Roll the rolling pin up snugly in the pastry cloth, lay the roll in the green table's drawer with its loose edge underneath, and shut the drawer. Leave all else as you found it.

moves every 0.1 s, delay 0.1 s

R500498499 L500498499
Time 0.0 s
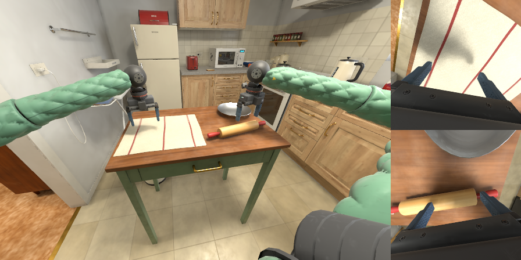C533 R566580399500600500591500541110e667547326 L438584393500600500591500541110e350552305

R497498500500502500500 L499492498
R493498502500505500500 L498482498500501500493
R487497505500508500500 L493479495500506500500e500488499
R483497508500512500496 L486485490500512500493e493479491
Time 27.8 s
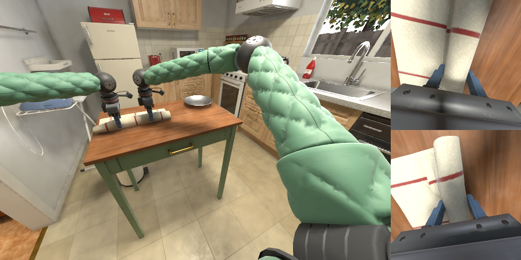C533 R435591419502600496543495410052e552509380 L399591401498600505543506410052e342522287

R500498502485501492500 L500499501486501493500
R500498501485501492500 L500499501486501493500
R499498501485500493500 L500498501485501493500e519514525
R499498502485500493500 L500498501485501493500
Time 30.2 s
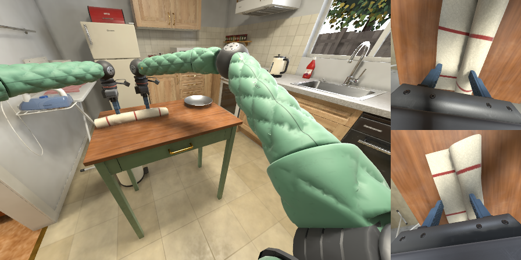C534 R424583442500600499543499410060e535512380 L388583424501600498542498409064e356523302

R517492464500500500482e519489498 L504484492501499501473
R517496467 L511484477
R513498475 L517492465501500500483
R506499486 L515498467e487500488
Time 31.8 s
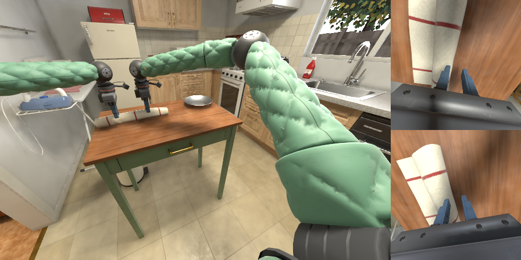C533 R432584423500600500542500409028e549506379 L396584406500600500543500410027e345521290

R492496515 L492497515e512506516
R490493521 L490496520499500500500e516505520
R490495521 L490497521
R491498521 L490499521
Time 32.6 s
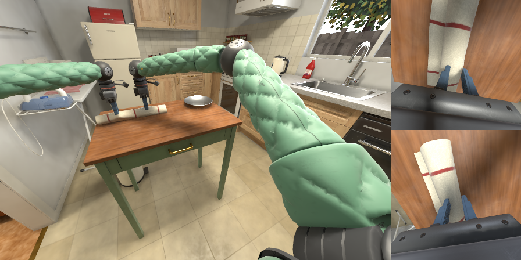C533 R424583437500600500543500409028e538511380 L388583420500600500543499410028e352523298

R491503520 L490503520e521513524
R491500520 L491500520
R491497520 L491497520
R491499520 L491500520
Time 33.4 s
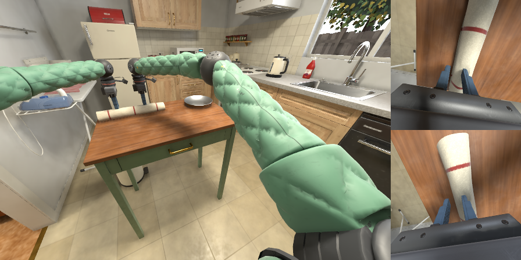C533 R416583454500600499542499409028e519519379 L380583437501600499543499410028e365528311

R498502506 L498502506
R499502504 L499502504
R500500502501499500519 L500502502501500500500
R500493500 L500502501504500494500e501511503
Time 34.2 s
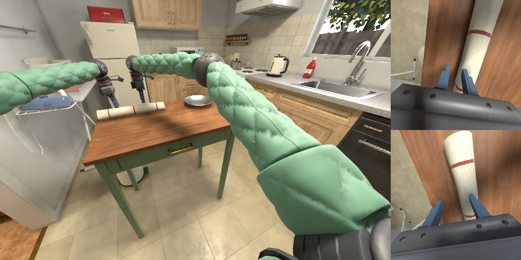C534 R413580456500600500543501410061e515519377 L378583441516598507542499409027e362532309

R478495471502500501506 L501499499508500482500
R482497477 L500499499508500482500e490526496
R487498483501500501500e481505496 L500499499508500484500
R494498491 L501499499506500490500
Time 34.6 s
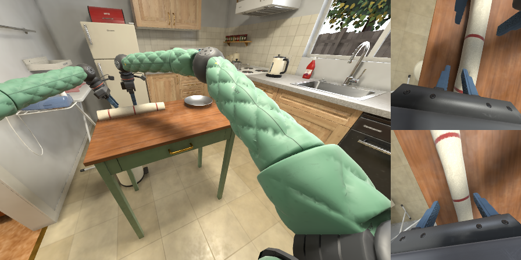C533 R404578445499600503543503410081e513515376 L378583441540590518542499409027e353540304

hold
hold
hold
hold
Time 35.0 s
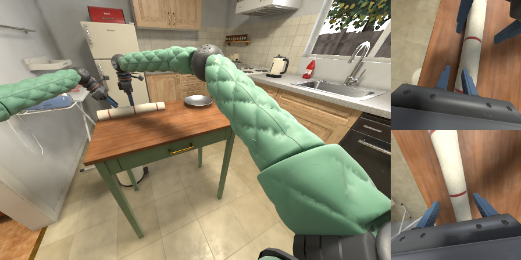C533 R402578443498600504543504410081e513514375 L378582441548585522542500409027e350543301

hold
hold
R503498499
hold
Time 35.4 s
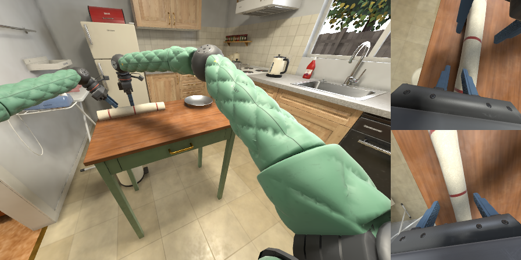C534 R402578443498600504543504410081e513514375 L378582441548585522542500409027e350543301

hold
R501499499
hold
R502500499501500500500
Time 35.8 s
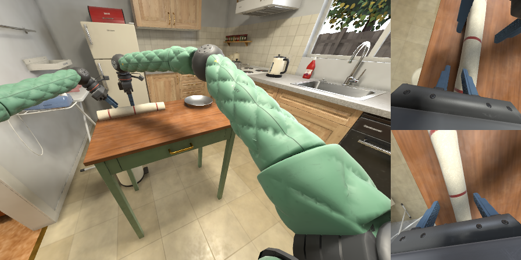C534 R402578443498600504543504410081e513514375 L378582441548585522542500409027e350543301

R503502498504500502500
R503505496507500504500
R504507494510501505500
R504511495510501505497
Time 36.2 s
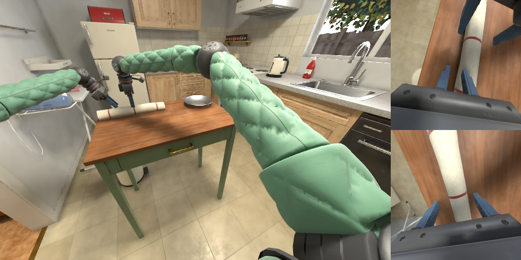C534 R403580442495599511543512410081e517512375 L378582441548585522542500409027e350543301

R502513497509500504500
R501516500505500503494
R499519502
R499520503
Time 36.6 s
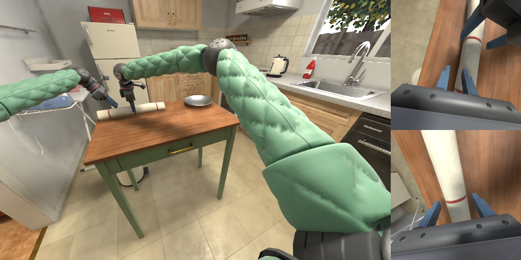C533 R403586442490597522541524412075e523510377 L378582441548585522542500409027e350543301

R499517503
R500511502
R501505501
R502499500501500500497
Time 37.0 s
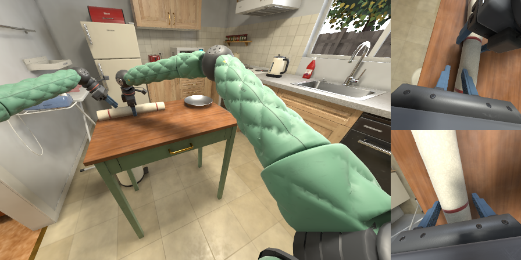C534 R402593443490597521541524412075e522514378 L378582441548585522542500409027e350543301

R502498499
hold
R501499499500500500493
hold
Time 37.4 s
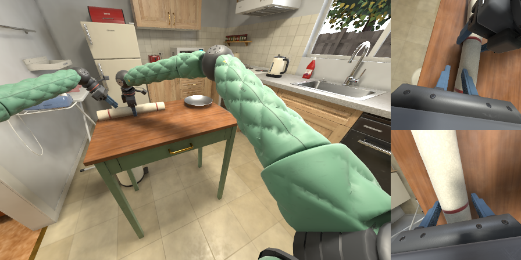C533 R402593443490597522541524412064e522514378 L378582441548585522542500409027e350543301

hold
R501498499500500500460
R501498499500500500460
R501498499500500500490
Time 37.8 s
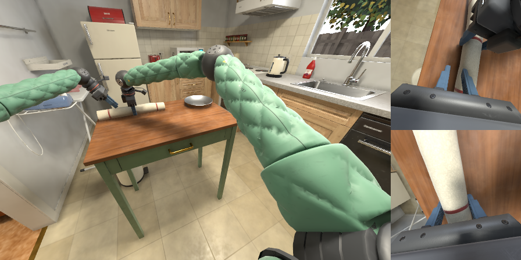C534 R402593443490597522541524412053e522514378 L378582441548585522542500409027e350543301

R501498499500500500490
R501498499500500500490
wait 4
L502489498
L504480495500500501500
R502498499 L509480482502499504500
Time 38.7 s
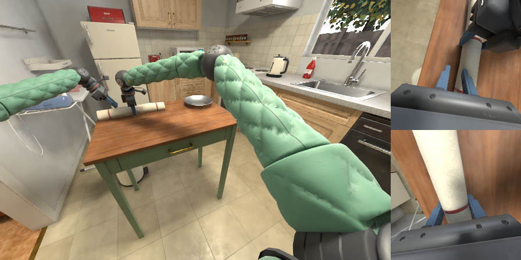C534 R402593443491597522541524412053e522514377 L378581441548585522542500409028e350543301

L516486467503498506503
L519492457504498507500e473490466
R501497499 L523496452505498509500e474487465
R501492500 L527498453505498509500e479489469
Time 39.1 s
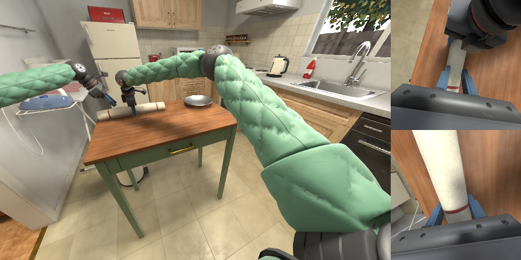C534 R402593443490597522541524412053e522514378 L385576427540588528544508411031e337535284

R502485500 L532499454505498509500e484488473
R502478500 L535500457504498510500
R503474499500500501500e492499498 L538500460504498510500
R504474498e493498498 L541502464505498509500
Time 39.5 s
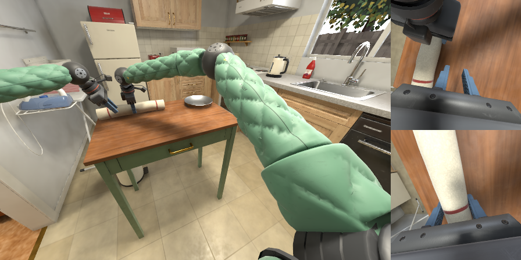C533 R402589443491597522541524412053e522512377 L396576410527590535545520413031e331529274

R506475495500500500500e495497498 L544503466505498509504
R511479490499500499500 L544502469504498509500
R516480485498500499500 L546503469504498510505
R521481481497500499500 L546503470505498510500e514483513
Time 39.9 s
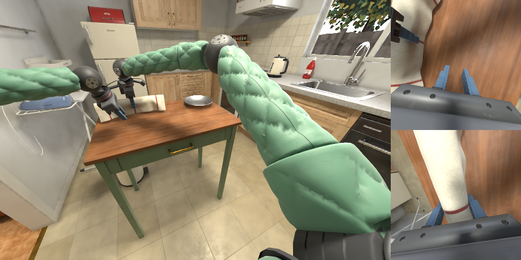C533 R405580441491597521541523412053e525507376 L413578396514590542545532417035e332521271

R525484478497500499500 L545502470505498510500e517480515
R527486475497500499500 L546502469505498509500e520480518
R528489475496501499500 L545503469504497509500
R527492475496501499500 L544503470504497509503
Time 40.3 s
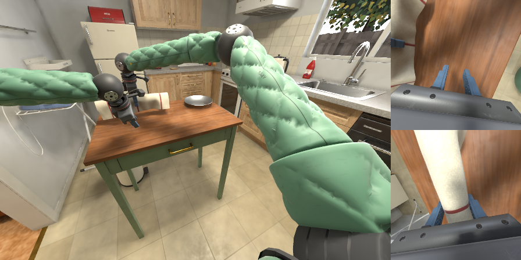C533 R415573431492598517541519411053e539499375 L434579381498586550542547422036e340508277

R528495474496500498500 L544503470505498510500
R530497473496500498500e522497500 L545502469505498510500e536481531
R531497472496500498500e522496499 L546502469505498510500e541480532
R530497472496501498500e522499500 L545504471505498509500e546482534
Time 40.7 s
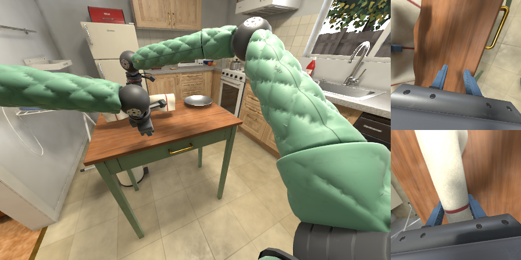C533 R426572421495599512541514410053e548496374 L451581370485582555538556426039e351501285

R529498472496501498500e522500500 L545508474506498509503
R528498473496500499500e522501500 L543516483508498509500
R528499473496500498500e522502500 L542525492510498508500
R529498473496501498500e522501499 L538533501511499507500
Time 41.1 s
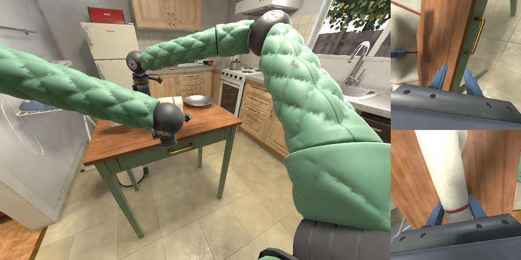C533 R438572410497600507541508409053e560493373 L469585360473573563531568434042e373493301

R528498473496501498500e521501499 L533537508511500506503
R524497475497500498500e519502499 L529538511511500505500
R520497478497500499500e516502499 L524534512511500505500
R515497483498500499500e511503500 L513525513507500503500
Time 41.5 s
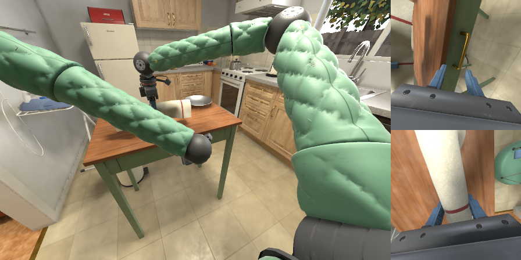C533 R449572399499600502540502409053e571492371 L484601363466559573525580446045e397500318

R510497488499500499500 L501514513503500501500
R504497493 L496507507
L497501501
hold
